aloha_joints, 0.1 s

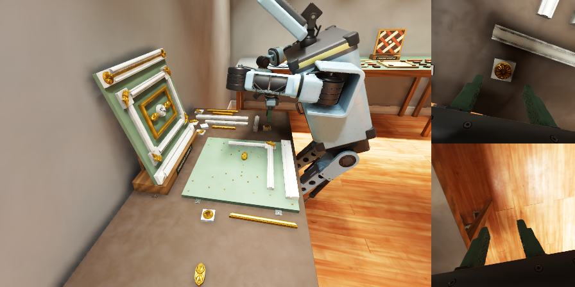R joints 86 102 -74 132 85 -76 30, 299 -452 98, 0 0 -100, 3 -100 0, 44. L joints 119 -5 -105 121 -94 75 -50, 240 -66 82, 0 0 -100, 7 -100 0, 63. Torso joints 421. Base. Camera 285 1068 623, 20 -82 -54, -98 -21 -5
[2.083, -0.091, -1.825, 2.104, -1.644, 1.306, -0.879, 0.58, 1.493, 1.775, -1.297, 2.306, 1.489, -1.326, 0.527, 0.40, 0.421, 0.000, 0.000, 0.000]

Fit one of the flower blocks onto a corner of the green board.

[2.044, -0.101, -1.876, 2.080, -1.697, 1.281, -0.879, 0.58, 1.493, 1.775, -1.296, 2.305, 1.489, -1.326, 0.527, 0.40, 0.421, 0.000, 0.000, 0.000]
